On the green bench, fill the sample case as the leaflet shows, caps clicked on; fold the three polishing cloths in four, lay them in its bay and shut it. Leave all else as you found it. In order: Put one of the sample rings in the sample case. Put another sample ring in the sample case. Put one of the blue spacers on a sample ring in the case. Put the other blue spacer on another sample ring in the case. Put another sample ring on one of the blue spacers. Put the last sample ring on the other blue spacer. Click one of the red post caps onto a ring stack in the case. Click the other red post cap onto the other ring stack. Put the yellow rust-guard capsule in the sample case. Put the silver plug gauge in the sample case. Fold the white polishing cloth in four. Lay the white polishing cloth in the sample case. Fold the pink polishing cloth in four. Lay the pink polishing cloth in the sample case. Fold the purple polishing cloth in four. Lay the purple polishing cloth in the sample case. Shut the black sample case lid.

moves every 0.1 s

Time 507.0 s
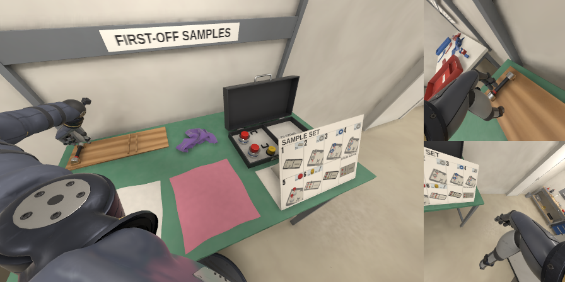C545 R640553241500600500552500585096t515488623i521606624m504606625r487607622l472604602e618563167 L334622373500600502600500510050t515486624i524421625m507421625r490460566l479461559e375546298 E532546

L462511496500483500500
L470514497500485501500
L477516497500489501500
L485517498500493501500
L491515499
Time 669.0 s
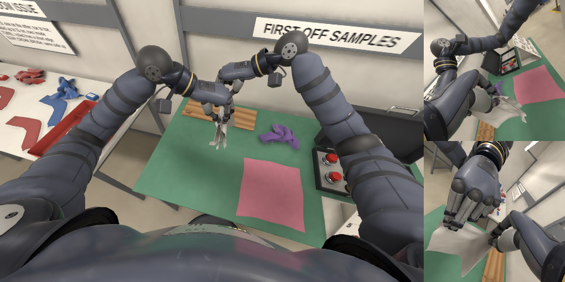C557 R505578351476597506406475525000t515537625i517552626m506551626r490543556l478542551e591577300 L503578325525597501403525496000t512463624i518449625m506450626r490457556l478458551e405583310 E506557

R500480501e501481499 L501481499e500481500
R500482501e500482499 L501482499e500482499
R500487500e501485497 L500487499e499485497
hold
R500500501
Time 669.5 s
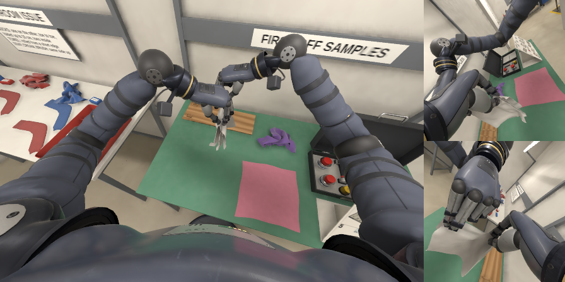C557 R505580351476597506406475525000t515537625i517552626m506551626r490543556l478542551e591578299 L503580325525597501403525496000t512463624i518449625m506450626r490457556l478458551e405584309 E506557

hold
hold
hold
R500499500501500501500
hold
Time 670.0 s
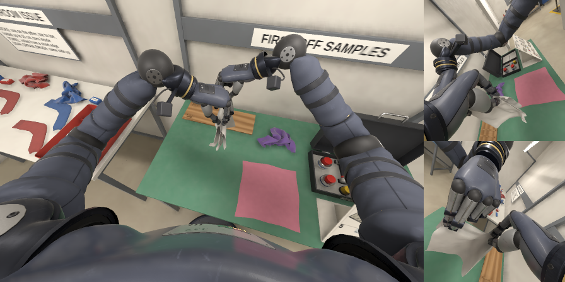C557 R505580351475597506407475525000t515537625i517552626m506551626r490543556l478542551e591578299 L503580325525597501403525496000t512463624i518449625m506450626r490457556l478458551e405584309 E506557

L501499499
R501499501
B500500497
B500500492
B500500485
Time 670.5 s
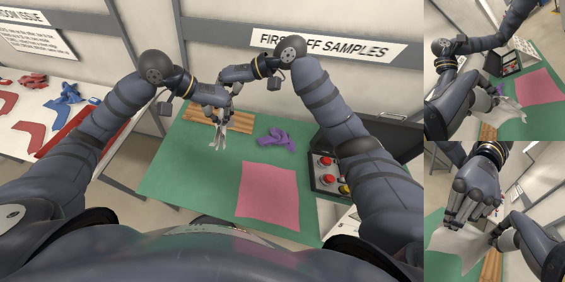C557 R505580351475597507407474525000t515537625i517552626m506551626r490543556l478542551e592579299 L503580325525597501403525496000t512463624i518449625m506450626r490457556l478458551e405584309 E506557

B500500479
B500500473
R502499501500501500500 B500500467
L502499499 B500500460
B500500455
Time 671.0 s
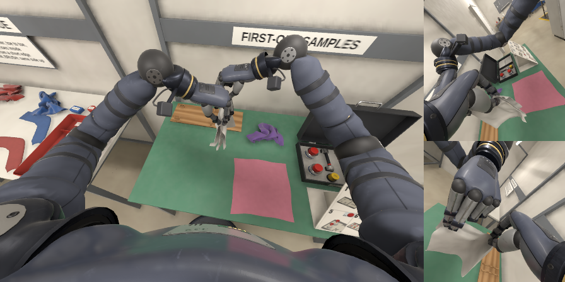C557 R505580351475597507407474526000t515537625i517552626m506551626r490543556l478542551e592579299 L503580325525597501403525496000t512463624i518449625m506450626r490457556l478458551e405584309 E506557

B500500450
B500500445
B500500440
R502499500 L502500499 B500500436
B500500432
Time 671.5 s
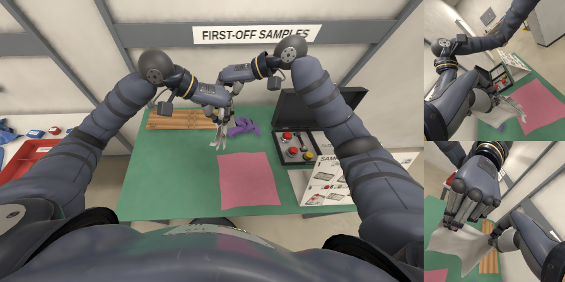C557 R505580351475597507407474526000t514537625i517552626m506551626r490543556l478542551e592578299 L504580325525597501403525496000t512463624i518449625m506450626r490457556l478458551e405584309 E506557

B500500429
B500500425
B500500422
B500500420
B500500418
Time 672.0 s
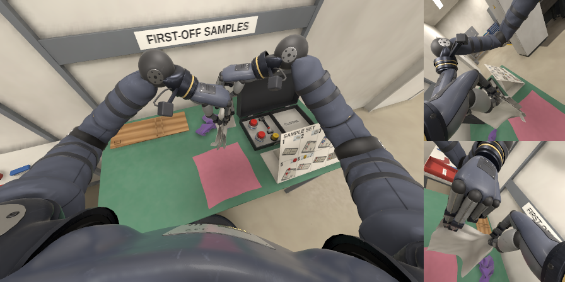C557 R505580351475597507407474526000t514537625i517552626m506551626r490543556l478542551e594578296 L504580325525597501403525496000t512463624i518449625m506450626r490457556l478458551e408584311 E506557

B500500416
B500500415
Li502515493 B500500414
B500500414
B500500414
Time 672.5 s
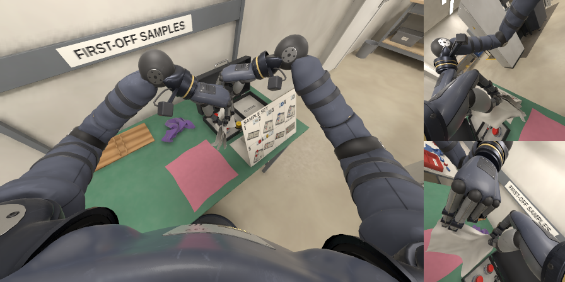C557 R505580351475597507407474526000t514537625i517552626m506551626r490543556l478542551e592578299 L504580325525597501403525496000t513463624i522450625m506450626r490457556l478458551e405584309 E506557

B500500415
Li497513494 B500500417
B500500419
B500500420
B500500423
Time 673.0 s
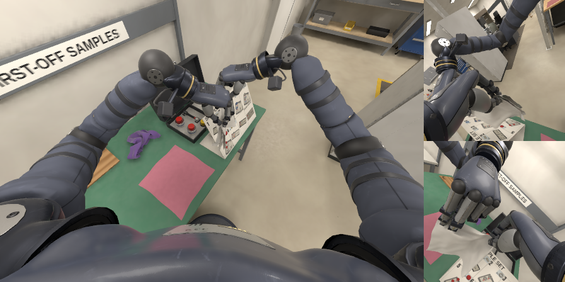C557 R505580351475597507407474526000t514537625i517552626m506551626r490543556l478542551e592578299 L504580325525597501403525496000t514463624i524451625m506450626r490457556l478458551e405584309 E506557

B500500426
B500500430
B500500434
B500500439
R499500500 B500500443
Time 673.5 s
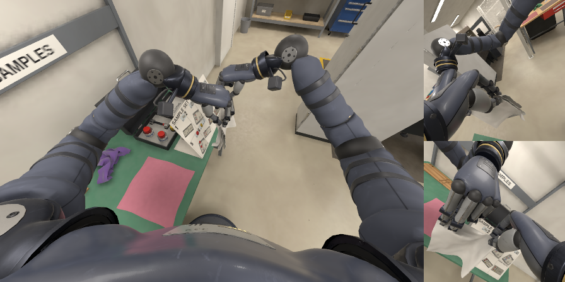C557 R505580351475597507407474526000t514537625i517552626m506551626r490543556l478542551e592579299 L504580325525597501403525496000t514464624i524451625m506450626r490457556l478458551e405584309 E506557

B500500447
B500500453
L500499499 B500500459
B500500464
B500500470
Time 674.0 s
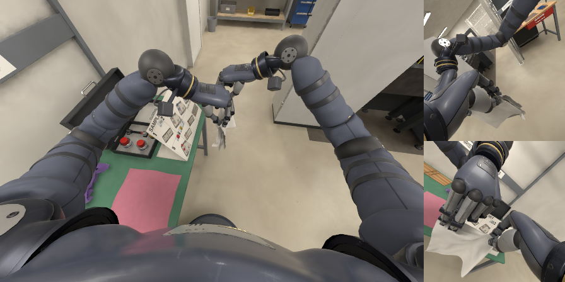C557 R505580351475597507407474526000t514537625i517552626m506551626r490543556l478542551e591579299 L504580325525597501403525496000t514464624i524451625m506450626r490457556l478458551e405584309 E506557

B500500476
R499499501 L499500499 B500500482
R498499501 B500500488
L499499500
hold
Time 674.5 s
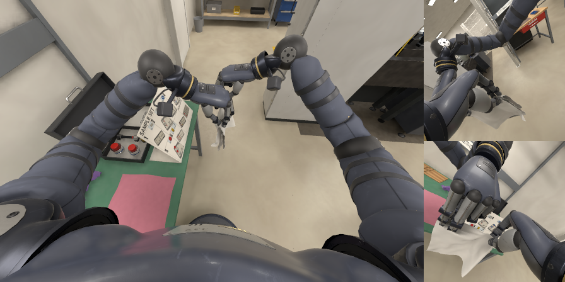C557 R505580351475597507407474526000t514537625i517552626m506551626r490543556l478542551e591579299 L503580325525597501403525496000t514464624i524451625m506450626r490457556l478458551e404584309 E506557

hold
L500500499
hold
hold
R500500500 L500500500
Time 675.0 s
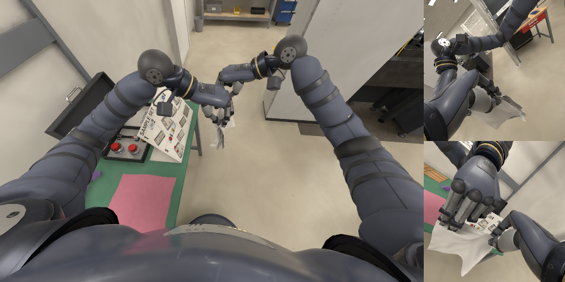C557 R505580351475597507407474526000t514537625i517552626m506551626r490543556l478542551e591578299 L503580325525597501403525496000t514464624i524451625m506450626r490457556l478458551e405584309 E506557

hold
hold
hold
hold
hold
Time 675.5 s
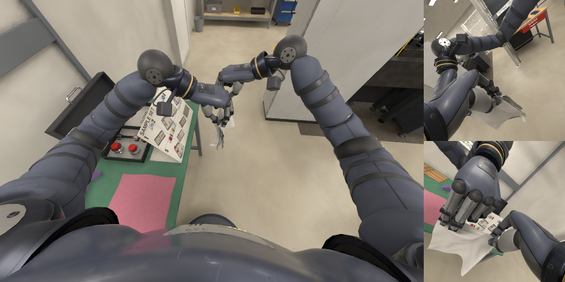C557 R505580351475597507407474526000t514537625i517552626m506551626r490543556l478542551e591579299 L503580325525597501403525496000t514464624i524451625m506450626r490457556l478458551e405584309 E506557

B503500500
B509500500
B516500500
B523500499
B530500499
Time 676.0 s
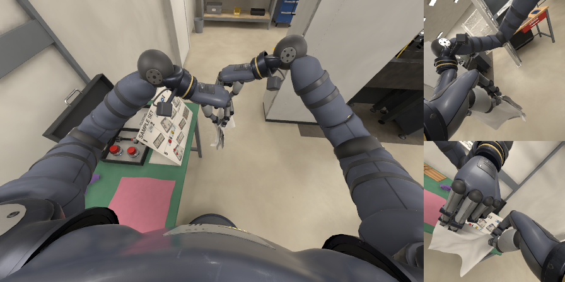C557 R505579351475597507407474526000t514537625i517552626m506551626r490543556l478542551e592579300 L503580325525597502403525496000t514464624i524451625m506450626r490457556l478458551e405584310 E506557

B536500500
B542500500
B548500500
B554500500
B558500500
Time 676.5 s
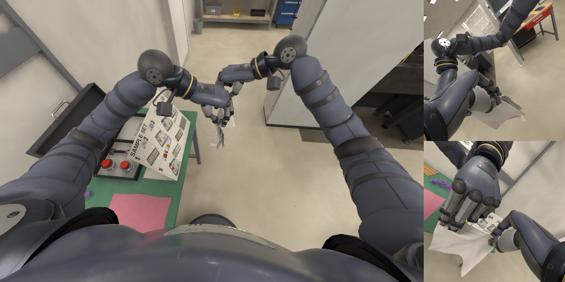C557 R505579351475597507407474526000t514537625i517552626m506551626r490543556l478542551e591579300 L503580325525597501403525496000t514464624i524451625m506450626r490457556l478458551e405584310 E506557

B561500499
B564500499
B566500500
B568500500
B568500500
